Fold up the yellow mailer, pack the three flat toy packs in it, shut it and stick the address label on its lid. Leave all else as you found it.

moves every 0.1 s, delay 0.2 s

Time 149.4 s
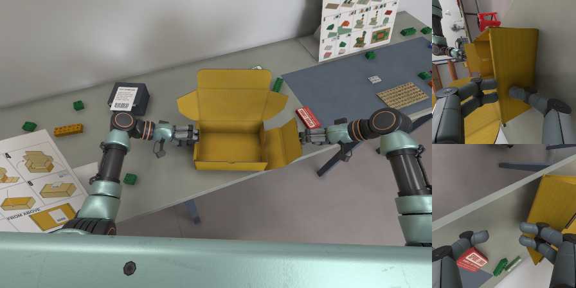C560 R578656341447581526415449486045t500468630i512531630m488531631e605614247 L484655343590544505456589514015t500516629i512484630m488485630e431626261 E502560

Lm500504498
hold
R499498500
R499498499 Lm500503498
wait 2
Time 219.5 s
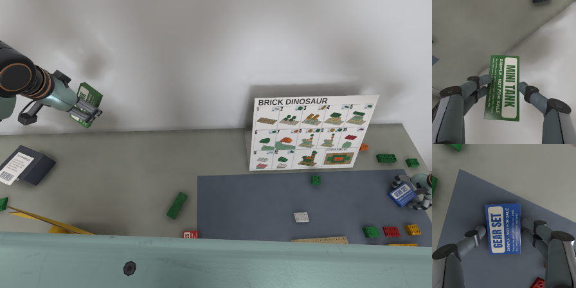C560 R677696308511599506548500412062t500460645i512539647m488539646e617599259 L415606339492590543421468552047t500533645i512471646m488466646e381598260 E502560

Rt500503500i500497500m500497500
Rt500505500i500495500m500495500
hold
Rt500505500i500495500m500495500
Rt500500501i500499500m500495500
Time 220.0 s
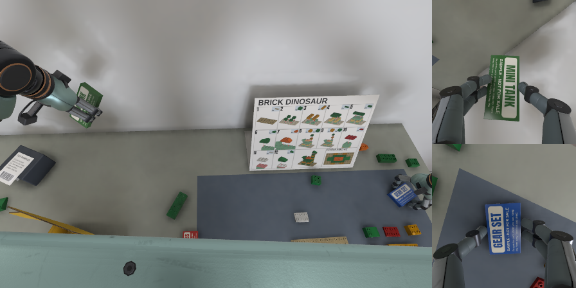C560 R677696307511599506548500412056t500463645i512535647m488537646e617599259 L415606339492590543421468552047t500533645i512471646m488466646e381598260 E502560

Rt500499500m500495500
Rm500495500
Rt500503499i500498500m500499500
Rt500508498i500495499m500497499
Rt500513498i500492499m500494499
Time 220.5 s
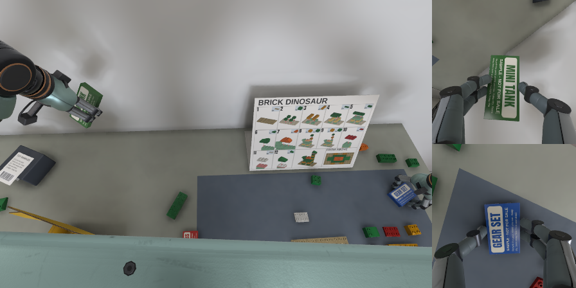C560 R677696307511599505548500412054t500463646i512535647m488534647e617599259 L415606339492590543421468552047t500533645i512471646m488466646e381598260 E502560

Rt500512498i500491499m500492499
Rt500511498m500491498
Ri500490498m500490498
hold
Rm500491499
R500494499
R500489499
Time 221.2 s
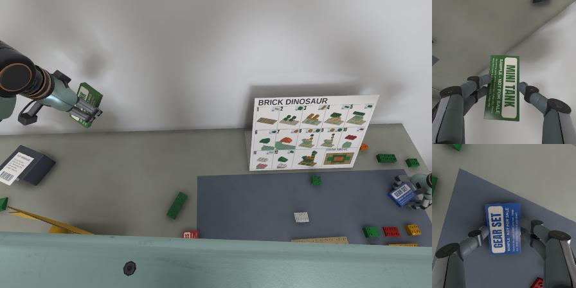C560 R677696307511599506548500412051t500466645i512533646m488534646e617599259 L415606339492590543421468552047t500533645i512471646m488466646e381598260 E502560

R500489499
hold
hold
hold
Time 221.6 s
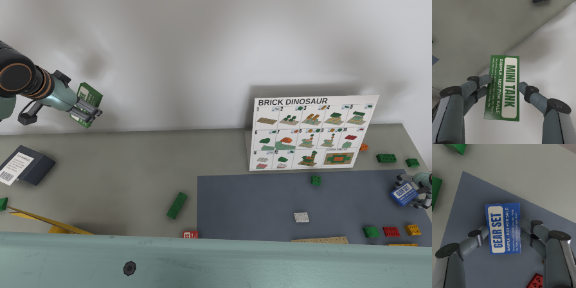C560 R677693308511599506548500412051t500466645i512533646m488533646e618600255 L415606339492590543421468552047t500533645i512471646m488466646e381598260 E502560

R500480499
R500461499
R500450498
R499451498
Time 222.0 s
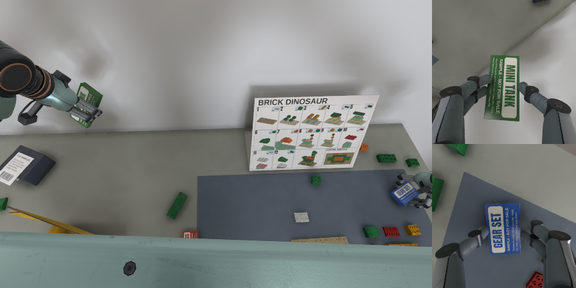C560 R677688307511599506548500412051t500466645i512533646m488533646e622598248 L415606339492590543421468552047t500533645i512471646m488466646e381598260 E502560

R499454499
R499460500
R499474500
hold
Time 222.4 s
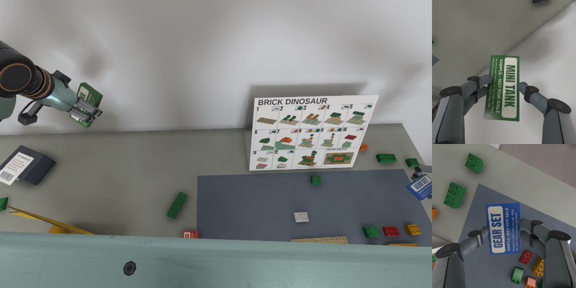C560 R677669308511599506548500412051t500466645i512533646m488533646e630587239 L414606339492590543421468552047t500533645i512471646m488466646e381598261 E502560

hold
R500499498
hold
hold
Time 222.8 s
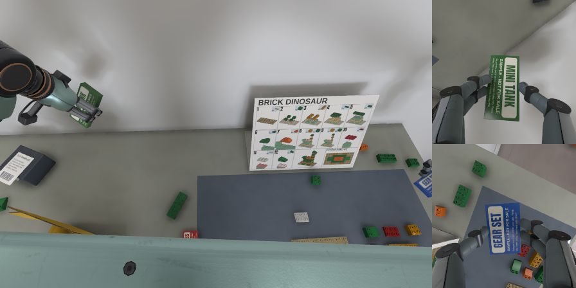C560 R677665308511599506548500412051t500466645i512533646m488533646e631585238 L414606339492590543421468552047t500533645i512471646m488466646e381598260 E502560

B500504500
B499513499
B498526498
B497538497
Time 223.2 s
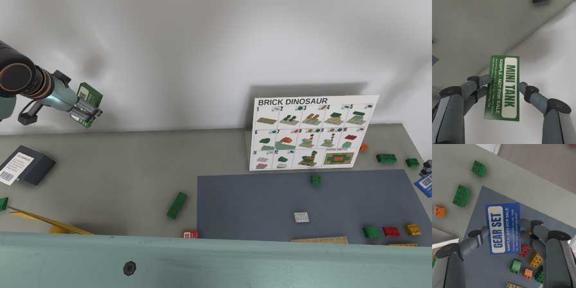C560 R676665308510599506548500412051t500466645i512533646m488533646e629585238 L414605339492590543421467552047t500533645i512471646m488466646e379598260 E502560

B497547496
B497554496
B496561496
B496565495
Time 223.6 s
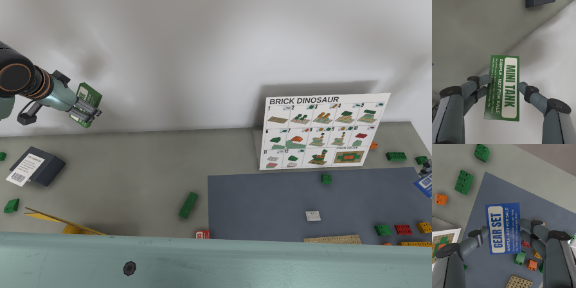C560 R676664308510599506548500412051t500466645i512533646m488533646e628585238 L414606339492590543421468552047t500533645i512471646m488466646e376597260 E502560

B495569494
B496568494
B495568495
B496563496
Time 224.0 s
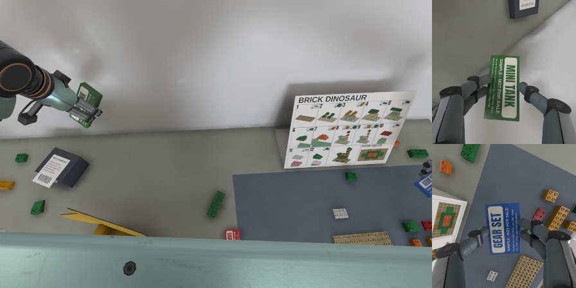C560 R676665307510599506548500412051t500466645i512533646m488533646e627585238 L414606339492590543421468552047t500533645i512471646m488466646e377598260 E502560

B496558496
B497549496
B497541496
B498529498
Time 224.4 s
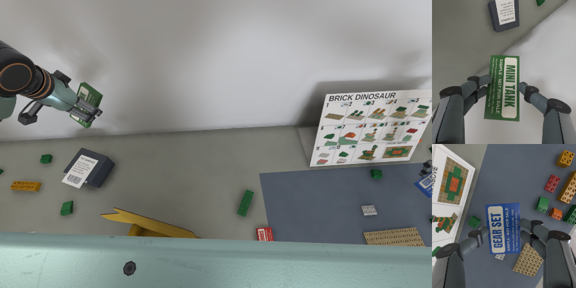C560 R677664308511599506548500412051t500466645i512533646m488533646e632585238 L415606339492590543421468552047t500533645i512471646m488466646e382598260 E502560

B499519499
B500507499
B499500493
B498497483
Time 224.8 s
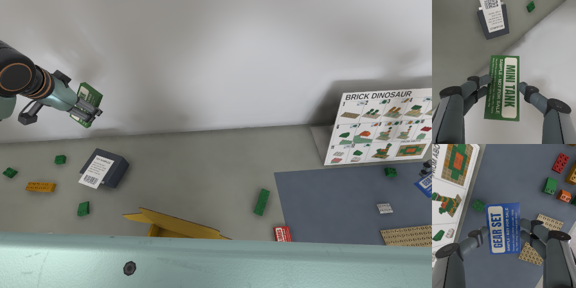C560 R677664308511599506548500412051t500466645i512533646m488533646e633585238 L415606339492590543421468552047t500533645i512471646m488466646e382598261 E502560

B497497471
B496497460
B494497451
B493496442
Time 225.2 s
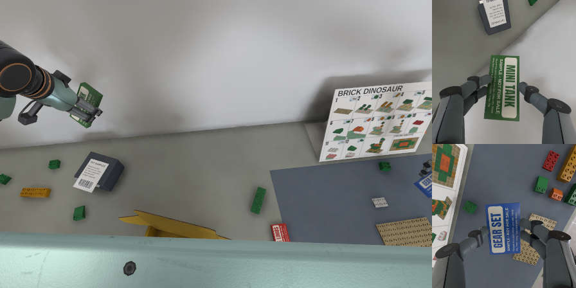C560 R676665307510599506548500412051t500466645i512533646m488533646e631585238 L414605339492590543421468552047t500533645i512471646m488466646e380598260 E502560

B493495434
B492494427
B492494423
B491493421
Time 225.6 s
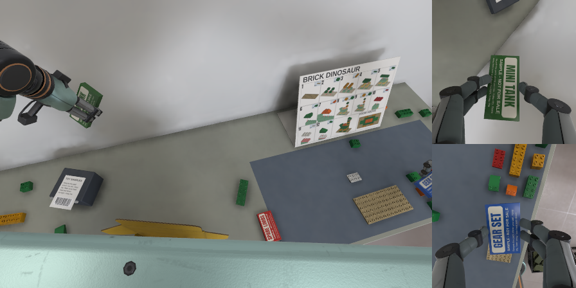C560 R677664307511599506548500412051t500466645i512533646m488533646e633585234 L415606339492590543421468552047t500533645i512471646m488466646e383598263 E502560

B491493417
B491493418
B491494419
B491494424
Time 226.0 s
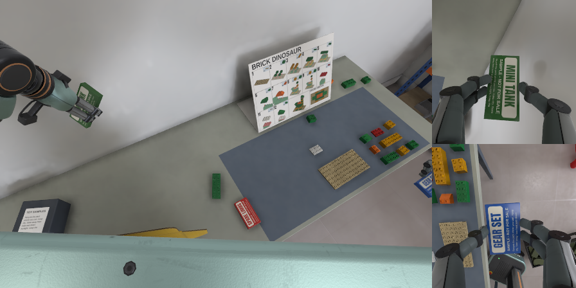C560 R677665307510599506548500412051t500466645i512533646m488533646e632585233 L414606339492590543421468552047t500533645i512471646m488466646e382598263 E502560

B492494430
B493495437
B494496446
B495497455
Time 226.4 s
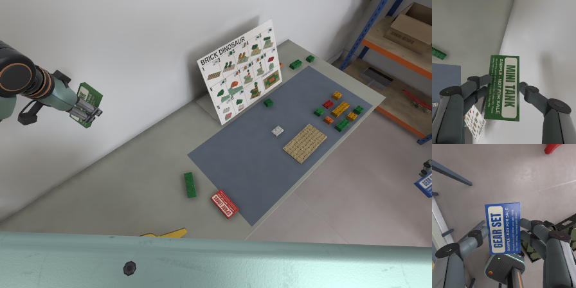C560 R677665308510599506548500412051t500466645i512533646m488533646e631585238 L414605339492590543421468552047t500533645i512471646m488466646e380598261 E502560

B497497465
B498498477
B499499489
B496500496
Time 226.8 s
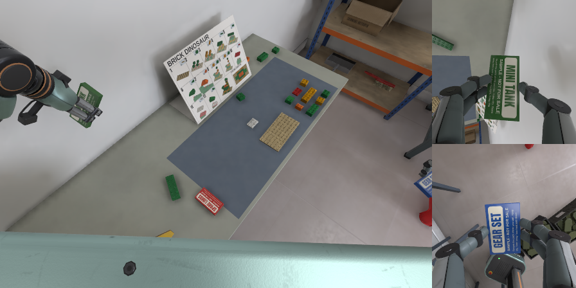C560 R677665308510599506548500412051t500466645i512533646m488533646e631585239 L414605339492590543421468552047t500533645i512471646m488466646e381598261 E502560

B490500497
B480501494
B470502491
B460503489
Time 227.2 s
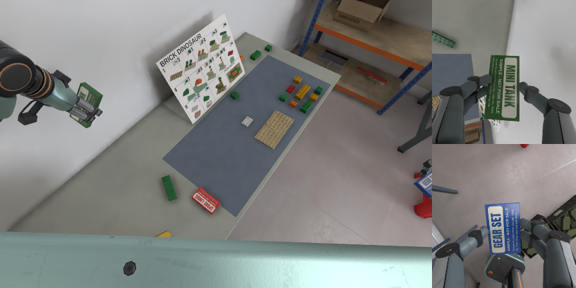C560 R677665307510599505548500412051t500466645i512533646m488533646e631585236 L415606338492590543421468552047t500533645i512471646m488466646e381597258 E502560

B453503487
B445503484
B440504482
B435504480
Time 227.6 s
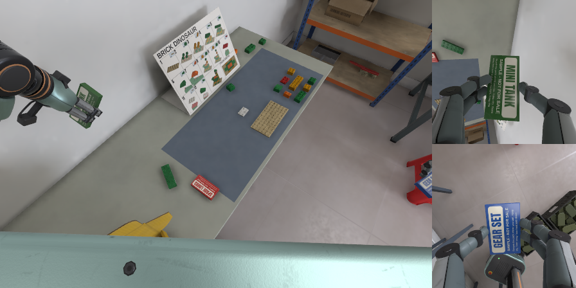C560 R677665307511599506548500412051t500466645i512533646m488533646e631584233 L415605338492590543421468552047t500533645i512471646m488466646e380597257 E502560

B433505480
B428505478
B429505479
B429505478
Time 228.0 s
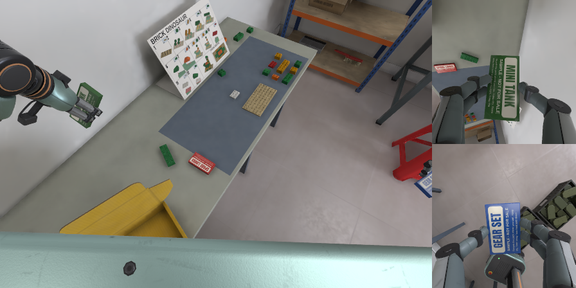C560 R677665307510599506548500412051t500466645i512533646m488533646e631585237 L414606339492590543421468552047t500533645i512471646m488466646e380597260 E502560

B429505479
B432505479
B438504481
B443504483
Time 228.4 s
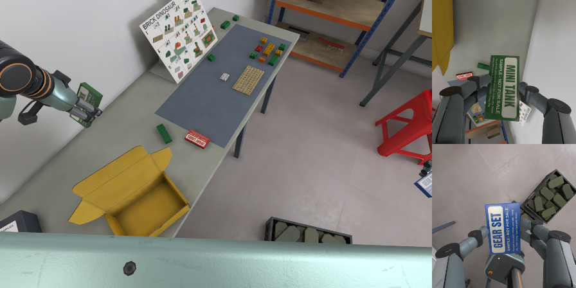C560 R677665308510599506548500412051t500466645i512533646m488533646e631585234 L414606339492590543421468552047t500533645i512471646m488466646e381598258 E502560

B448503485
B457503487
B467502490
B475502492
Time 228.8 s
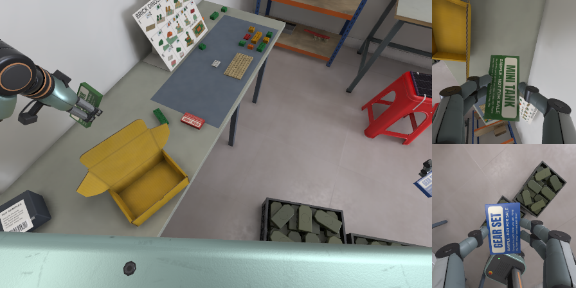C560 R677664308510599506548500412051t500466645i512533646m488533646e631585240 L414605340492590544421467552047t500533645i512471646m488466646e381598262 E502560

B484501495
hold
hold
hold
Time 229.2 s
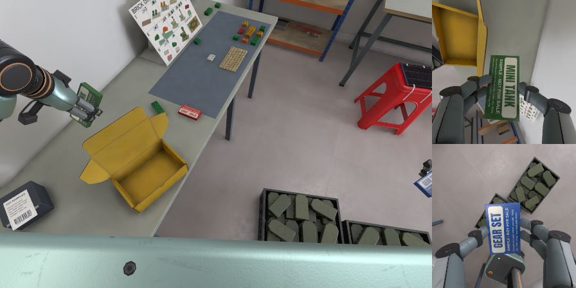C560 R677664308510599506548500412051t500466645i512533646m488533646e631585240 L415605339492590544421467552047t500533645i512471646m488466646e381598262 E502560

hold
hold
hold
hold
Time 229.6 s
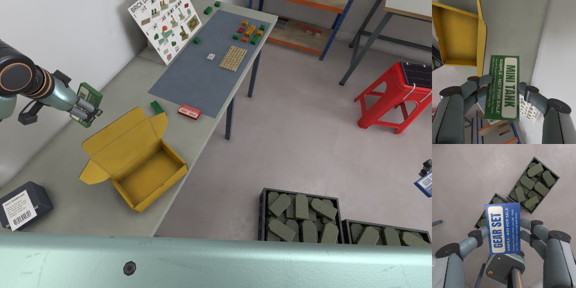C560 R677665307510599506548500412051t500466645i512533646m488533646e631585238 L415606339492590543421468552047t500533645i512471646m488466646e381598260 E502560

hold
hold
R479499502497489502500 L494491492498489495500
R458500503495477503500 L490482484496477490500
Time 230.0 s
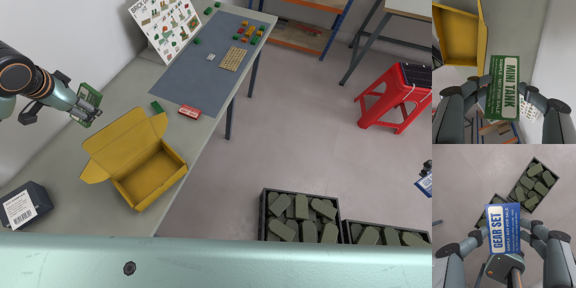C560 R677665308511599506548500412051t500466645i512533646m488533646e631585238 L414606339492590543421468552047t500533645i512471646m488466646e381598260 E502560

R447500503495472504500 L489479480496472488500
R447499502495472504500 L493481480496472488500
R447500502496472504500 L497482479497471488500
R449501503497472504500 L502485480497471488500
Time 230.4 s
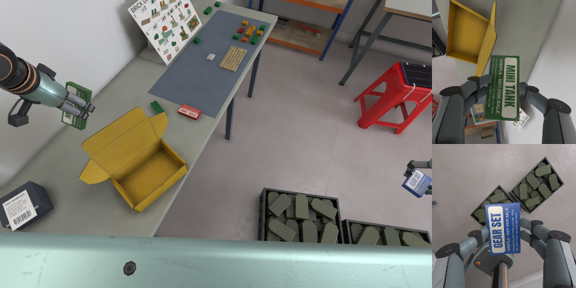C560 R658665309504600501576497435051t500466645i512533646m488533646e631587236 L411598332492593535404483522047t500533645i512471646m488466646e371584259 E502560

R448501503498471505500 L506489478497470488500
R448500502498472504500 L509494478497470489500
R447500502499472504500 L510499481497470489500
R447501502500472504500 L510504485498471488500
